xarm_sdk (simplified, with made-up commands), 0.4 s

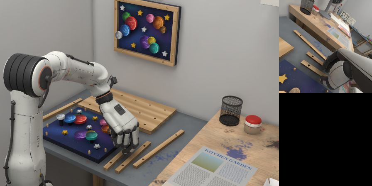R 511 -3 45, -1 8 -100, 3 -100 -9, 23, tips 22 45 176, 33 89 178, 9 88 178, -14 57 94, -31 55 84. Base. Camera -470 -688 886, 75 47 -46, 55 -84 3
arm.set_servo_cartesian([511.0, -3.3, 44.9, -175.1, 0.4, 1.9])
arm.set_gripper_position(142)
arm.move_thumb(21.5, 44.5, 176.5)
arm.move_index(33.5, 88.8, 178.4)
arm.move_middle(8.5, 88.4, 177.9)
arm.move_ring(-14.0, 57.4, 94.1)
arm.move_little(-30.5, 55.4, 84.3)
base.move(0.0, 0.0, 0.0)

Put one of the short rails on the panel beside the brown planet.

arm.set_servo_cartesian([511.6, -6.0, 23.4, -177.8, 0.3, 2.3])
arm.set_gripper_position(144)
arm.move_thumb(21.2, 45.1, 176.0)
arm.move_index(33.5, 88.8, 177.9)
arm.move_middle(8.5, 88.3, 178.0)
arm.move_ring(-14.1, 57.5, 94.3)
arm.move_little(-30.3, 55.9, 83.8)
base.move(0.1, 0.1, 0.0)
